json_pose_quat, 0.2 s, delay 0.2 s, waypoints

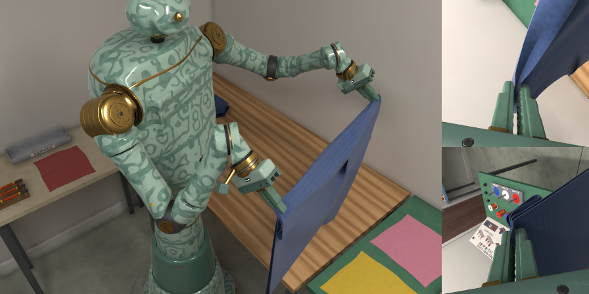R 459 -178 542, 71 -5 -70, -70 11 -71, 4. L 555 420 541, 72 21 -67, -69 10 -71, 6. Base. Camera 642 -784 1245, -38 67 -64, 88 48 -2
{"right": {"position": [0.459, -0.178, 0.542], "rotation": [0.270, -0.609, 0.694, -0.274], "gripper": 0.004}, "left": {"position": [0.555, 0.420, 0.541], "rotation": [0.359, -0.641, 0.649, -0.195], "gripper": 0.006}, "base": [0.000, 0.000, 0.000]}

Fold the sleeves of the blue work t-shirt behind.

{"right": {"position": [0.460, -0.178, 0.543], "rotation": [0.271, -0.609, 0.693, -0.275], "gripper": 0.001}, "left": {"position": [0.555, 0.421, 0.542], "rotation": [0.356, -0.640, 0.652, -0.195], "gripper": 0.007}, "base": [-0.001, 0.000, 0.026]}
